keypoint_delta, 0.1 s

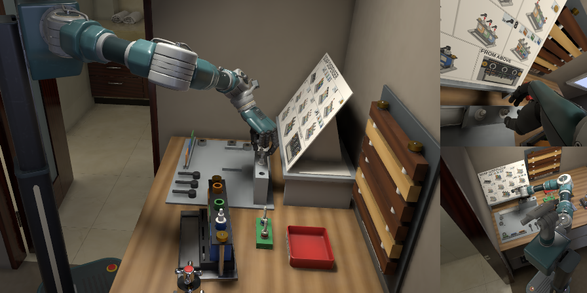R 147 589 1092, 0 100 0, 83 0 -55, 30, tips 15 25 125, 24 69 125, 6 69 125, -10 40 66, -21 39 60. Base. Camera 750, 1 47 88, 100 -2 0

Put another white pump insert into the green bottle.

R501522498505499495493499503t500506500i500496500m500496500r500500500l500500500 B500500500
